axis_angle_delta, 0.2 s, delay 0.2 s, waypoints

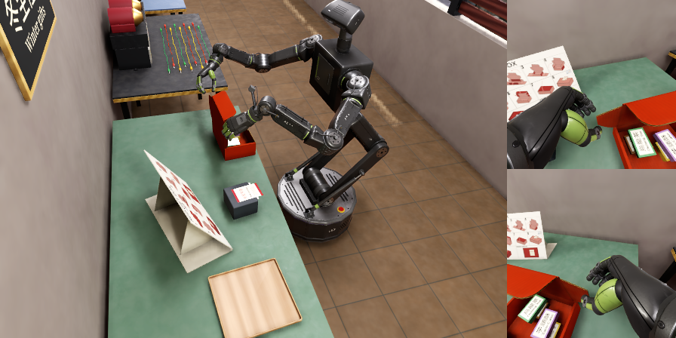R 635 -182 214, -1 65 -76, 100 1 0, 30, tips 15 24 124, 21 69 126, 4 69 125, -13 70 121, -27 72 109. L 615 186 226, 6 -47 -88, -99 -12 -1, 31, tips 15 -24 124, 20 -69 125, 4 -70 125, -12 -70 121, -28 -72 109. Base. Camera 952 1419 1198, -25 -69 -68, -95 31 3

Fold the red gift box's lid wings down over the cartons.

right position: 0.1 0.0 0.1; rotation: 0.95 -0.29 0.14 0.5; gripper: 2.9; thumb: 0.0 -0.1 0.1; index: -0.1 0.1 0.0; middle: 0.0 -0.1 -0.1; ring: 0.0 -0.1 -0.1; little: 0.0 0.0 0.0
left position: 1.8 0.5 -0.4; rotation: -0.90 -0.11 -0.42 15.7; gripper: 3.0; thumb: 0.0 -0.1 0.0; index: 0.0 0.1 0.1; middle: 0.0 0.1 0.0; ring: 0.0 -0.1 0.0; little: 0.0 0.0 0.0
base: 0.0 0.0 0.0
